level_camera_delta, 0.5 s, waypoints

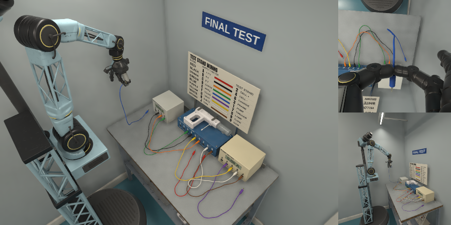R -320 865 1174, 1 100 1, -65 0 76, 0, tips 0 -13 158, 30 94 176, 0 7 160, -30 95 177. Camera 1326, -3 69 72, 100 4 0

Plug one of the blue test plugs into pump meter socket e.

R488394484502500498500t500508495i500501500m500487492r500500500
